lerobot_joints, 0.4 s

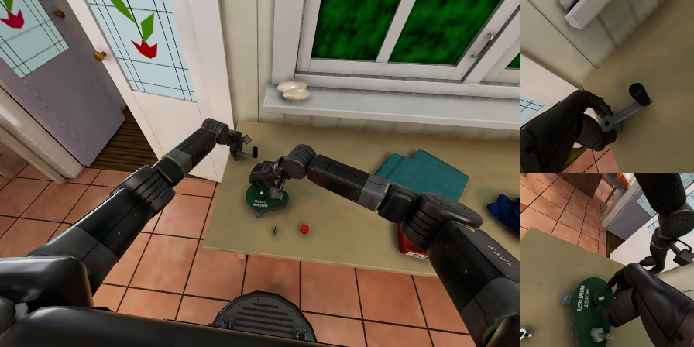R joints 58 18 -79 82 61 -49 -7, 475 52 78, 3 -2 -100, 38 92 0, 21, tips 15 21 124, 15 71 125, 6 44 74, -10 40 66, -21 39 60. L joints 56 14 -49 39 40 -44 9, 675 184 40, 0 0 -100, -98 17 0, 24, tips 15 -27 124, 23 -65 125, 7 -66 125, -10 -43 56, -22 -42 51. Torso joints 334. Base. Head 7 51. Camera 76 10 679, 61 8 -79, 12 -99 0
{"right_j1.pos": 58.2, "right_j2.pos": 17.9, "right_j3.pos": -78.8, "right_j4.pos": 81.8, "right_j5.pos": 61.4, "right_j6.pos": -48.9, "right_j7.pos": -7.1, "right_grip.pos": 22, "right_thumb_x.pos": 15.2, "right_thumb_y.pos": 21.4, "right_thumb_z.pos": 124.1, "right_index_x.pos": 15.2, "right_index_y.pos": 71.3, "right_index_z.pos": 125.2, "right_middle_x.pos": 6.3, "right_middle_y.pos": 43.8, "right_middle_z.pos": 73.6, "right_ring_x.pos": -10.0, "right_ring_y.pos": 39.7, "right_ring_z.pos": 66.1, "right_little_x.pos": -21.4, "right_little_y.pos": 38.9, "right_little_z.pos": 59.5, "left_j1.pos": 55.8, "left_j2.pos": 13.6, "left_j3.pos": -49.2, "left_j4.pos": 38.7, "left_j5.pos": 40.5, "left_j6.pos": -43.9, "left_j7.pos": 8.9, "left_grip.pos": 25, "left_thumb_x.pos": 15.1, "left_thumb_y.pos": -27.3, "left_thumb_z.pos": 124.2, "left_index_x.pos": 23.0, "left_index_y.pos": -65.5, "left_index_z.pos": 125.2, "left_middle_x.pos": 6.6, "left_middle_y.pos": -66.4, "left_middle_z.pos": 125.2, "left_ring_x.pos": -10.3, "left_ring_y.pos": -43.1, "left_ring_z.pos": 55.6, "left_little_x.pos": -21.9, "left_little_y.pos": -41.5, "left_little_z.pos": 51.0, "t1.pos": 334.4, "forward.pos": 0.0, "left.pos": 0.0, "turn_left.pos": 0.0, "pan.pos": 6.9, "tilt.pos": 50.9}

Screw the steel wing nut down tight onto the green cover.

{"right_j1.pos": 52.2, "right_j2.pos": 28.5, "right_j3.pos": -78.9, "right_j4.pos": 101.6, "right_j5.pos": 50.9, "right_j6.pos": -52.0, "right_j7.pos": 6.9, "right_grip.pos": 13, "right_thumb_x.pos": 15.7, "right_thumb_y.pos": 31.0, "right_thumb_z.pos": 122.7, "right_index_x.pos": 16.2, "right_index_y.pos": 62.0, "right_index_z.pos": 123.7, "right_middle_x.pos": 6.3, "right_middle_y.pos": 44.0, "right_middle_z.pos": 73.9, "right_ring_x.pos": -10.0, "right_ring_y.pos": 39.7, "right_ring_z.pos": 66.2, "right_little_x.pos": -21.2, "right_little_y.pos": 39.0, "right_little_z.pos": 59.7, "left_j1.pos": 55.7, "left_j2.pos": 13.6, "left_j3.pos": -49.2, "left_j4.pos": 38.5, "left_j5.pos": 40.5, "left_j6.pos": -43.7, "left_j7.pos": 8.9, "left_grip.pos": 9, "left_thumb_x.pos": 18.7, "left_thumb_y.pos": -56.1, "left_thumb_z.pos": 113.3, "left_index_x.pos": 21.4, "left_index_y.pos": -51.8, "left_index_z.pos": 120.8, "left_middle_x.pos": 5.5, "left_middle_y.pos": -51.4, "left_middle_z.pos": 118.9, "left_ring_x.pos": -10.4, "left_ring_y.pos": -43.3, "left_ring_z.pos": 55.1, "left_little_x.pos": -21.4, "left_little_y.pos": -41.3, "left_little_z.pos": 51.8, "t1.pos": 334.3, "forward.pos": 0.1, "left.pos": -0.1, "turn_left.pos": 0.0, "pan.pos": 6.8, "tilt.pos": 51.0}
